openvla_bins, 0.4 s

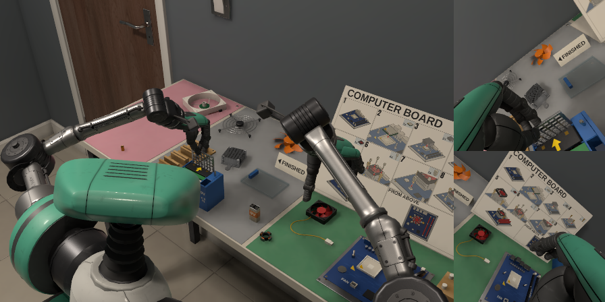R 195 60 979, 3 82 57, 70 -43 57, 96, tips 15 -12 123, 21 106 124, 4 106 125, -13 107 122, -28 104 102. L -72 -5 1330, 9 78 63, -65 52 -56, 0, tips 15 -39 124, 24 -52 126, 6 -52 125, -10 -43 55, -22 -42 51. Base. Camera 901, -3 -82 -58

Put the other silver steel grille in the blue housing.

128 128 128 128 128 128 255 128 128 128 128 128 128 128 128 128 128 128 128 128 128 128 128 149 144 128 128 128 0 127 133 131 129 125 130 128 126 130 128 128 128 128 128 128 128 128 128
